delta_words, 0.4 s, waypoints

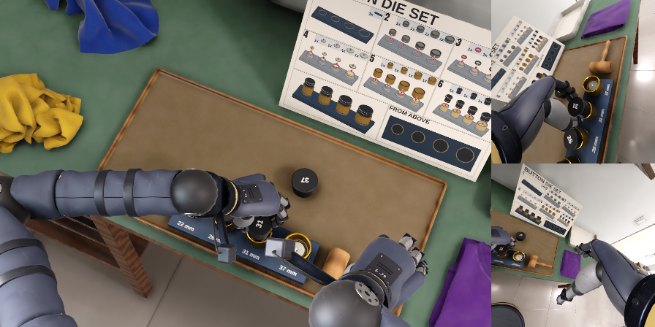R 155 925 244, 0 100 0, 65 0 76, 96, tips 15 -12 123, 21 106 124, 4 106 125, -13 107 122, -28 104 102. L 21 1218 427, 0 100 0, -94 0 -33, 38, tips 15 -19 124, 24 -73 126, 7 -72 125, -10 -42 56, -22 -42 51. Camera 1321, 0 91 41, 100 0 0

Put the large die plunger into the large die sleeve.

R right 0 L down 12 away 1 close 15t501486497i499508499m500506498r500500500l501500500
